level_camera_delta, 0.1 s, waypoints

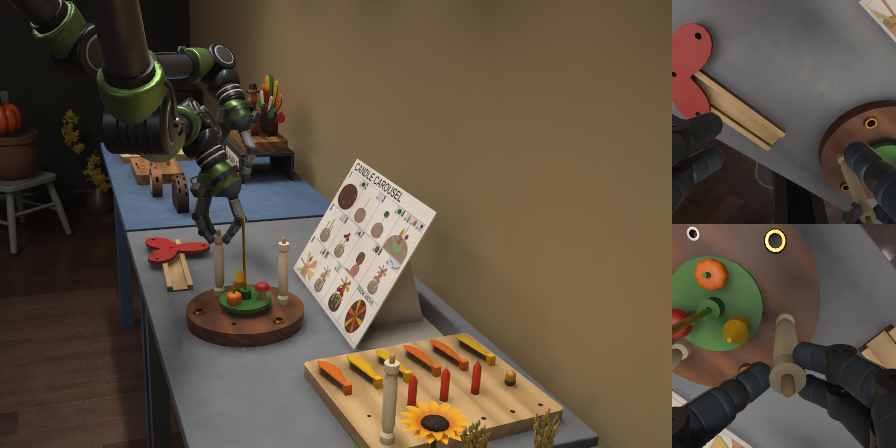R -217 521 1456, -1 100 0, -93 -1 36, 13, tips 0 -15 144, 12 14 146, -12 15 146. L -221 436 1674, -6 99 -12, 79 -3 -61, 75, tips 0 47 145, 12 -46 147, -12 -45 147. Base. Camera 685, 1 32 95, 100 -3 0

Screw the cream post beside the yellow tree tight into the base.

R500500499499555499487t500499500i500500501m500501500 L501500499500500500501t500501500i500500500m500501500 B500500500
